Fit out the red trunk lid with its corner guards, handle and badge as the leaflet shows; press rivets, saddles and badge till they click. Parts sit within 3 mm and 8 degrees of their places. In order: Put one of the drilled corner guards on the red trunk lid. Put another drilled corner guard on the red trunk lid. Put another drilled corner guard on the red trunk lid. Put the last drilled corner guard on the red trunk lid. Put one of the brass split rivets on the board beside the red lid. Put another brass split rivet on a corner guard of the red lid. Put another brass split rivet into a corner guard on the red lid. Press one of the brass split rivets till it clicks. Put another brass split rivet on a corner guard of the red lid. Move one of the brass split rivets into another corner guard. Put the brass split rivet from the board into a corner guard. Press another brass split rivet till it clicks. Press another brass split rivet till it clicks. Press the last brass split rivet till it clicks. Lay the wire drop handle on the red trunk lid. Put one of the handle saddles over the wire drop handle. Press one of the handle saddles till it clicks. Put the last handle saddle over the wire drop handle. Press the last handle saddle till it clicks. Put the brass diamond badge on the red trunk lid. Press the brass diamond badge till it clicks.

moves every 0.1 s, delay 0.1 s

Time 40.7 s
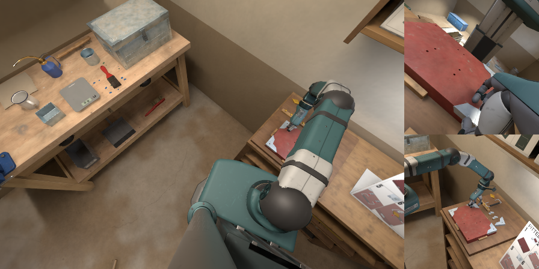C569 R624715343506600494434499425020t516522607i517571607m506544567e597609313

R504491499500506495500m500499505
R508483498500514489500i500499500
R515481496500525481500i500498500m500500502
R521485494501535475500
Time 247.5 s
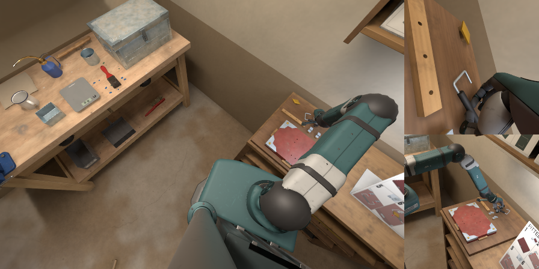C569 R667721354537592486530502595001t518534606i519557607m506543574e608596301

R500491500t500502499i500497499m500500497
R500481499i500498499m500500497
R497470496500501500500m500500497
R493462491501502502500m500500497
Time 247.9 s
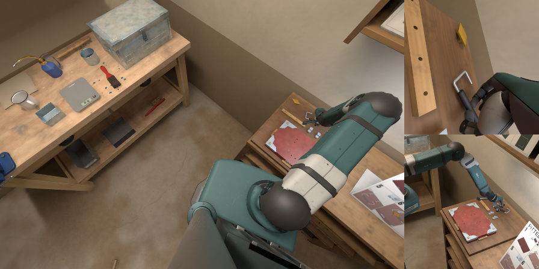C569 R666716354538592486530502595001t518534606i518557608m506544569e607589300

R480466474503507505500i501497499
R466475457504511507500m500501498
R457486446505514509500t500503499i501496498m500501498
R453495442505516510500i501495498m500501498
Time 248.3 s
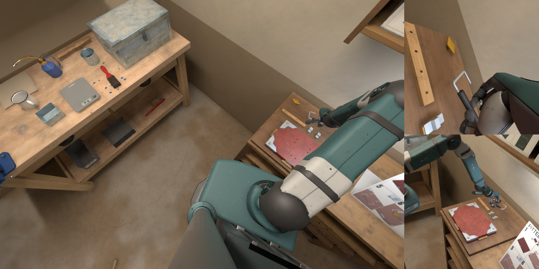C569 R656703341529595487541500591001t518534606i519557608m506544566e604571293

R454501441505516510500t500504498m500500497
R456503442504516509500i501494497m500500498
R460505448504515508500
R466508456504513507500t500506498i500493497
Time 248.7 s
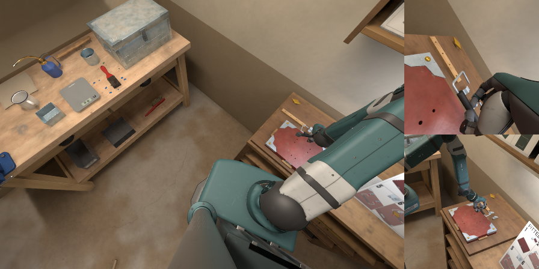C569 R636703317514599489561500579001t518534606i519556608m506545564e603564288

R477508471502509505500m500500499
R489507485501505503500t500505498i501494497
R496504494i501495497
Rt500503499i501497498m500500501
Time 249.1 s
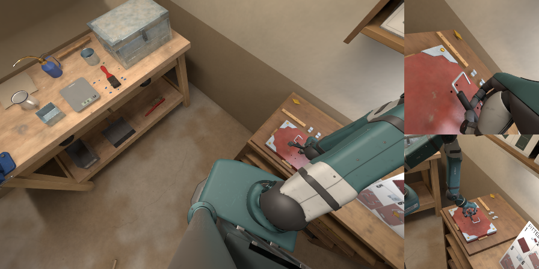C569 R627706307507599492570501572001t518534607i518556609m506545563e605565287

R500500499m500500502
Rm500500503
hold
hold
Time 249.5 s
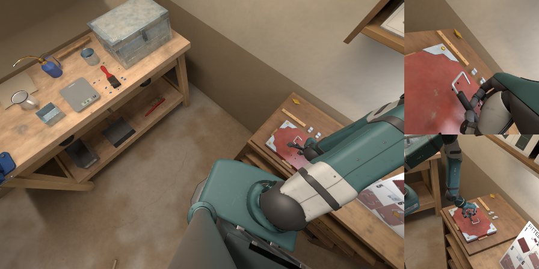C569 R627707306507599492570501571001t517534607i519556608m506545564e605565287

R500507499
R500513498
R500513499
R500511500500500500500
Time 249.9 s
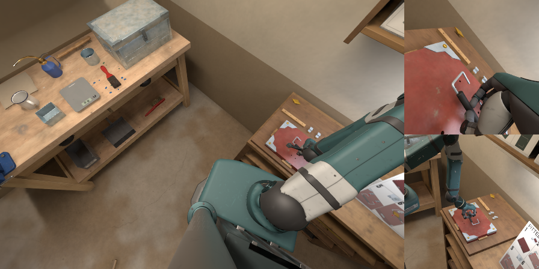C569 R627709305506599491570502571001t517534607i519556608m506545566e607568287

R499509500
R499508500m500499501
R500505500
hold
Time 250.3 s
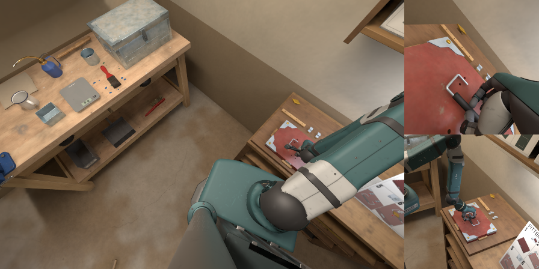C569 R627714305506599491570502571001t517534607i519556608m506544566e609573289

Rt501503499
Ri500496498
Rt501504498i501495497m500501499
R501500500t501505498m500501498
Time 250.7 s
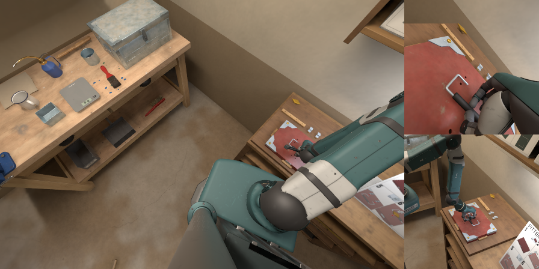C569 R627714305506599491570502571001t517534607i519556608m506544566e609573289

R501500500500501500500t501506498i501494497
Rt501505498m500501498
R501500500500501501500t500503499i500496498
Ri500497498m500499500
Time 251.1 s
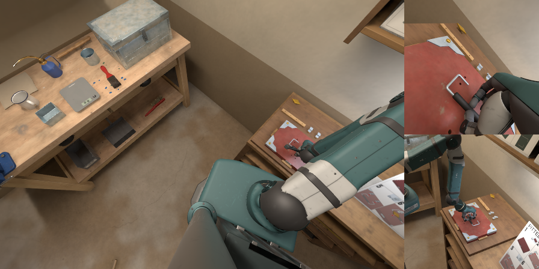C569 R627714305506599491571502571001t518534607i519556608m506545564e609573289

R501500500m500499502
hold
Rm500500502
hold
R500500500500499499500
R500500500499497498500
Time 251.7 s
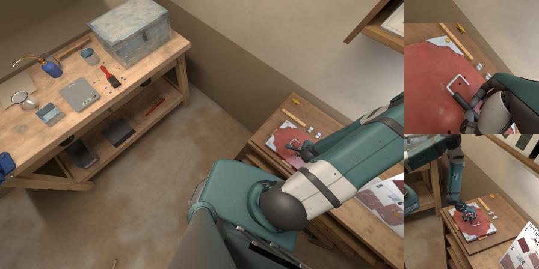C569 R627714305505599491571502570001t518534607i519556608m506544566e609572289

R500500500498496498500
R500500500498496498500
hold
hold
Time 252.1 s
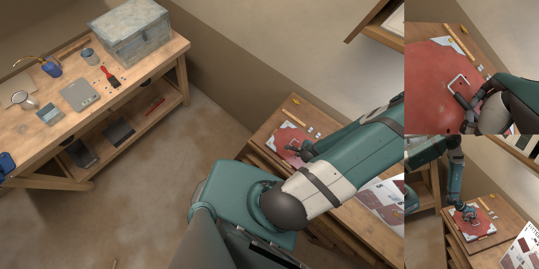C569 R627714305509599489567502574001t518534607i519556608m507544566e609573289

Rt500502499
Rt500501500i500499500
Rt500499500i500501500
Rt500496501i500503500
Rt500494501i499506500
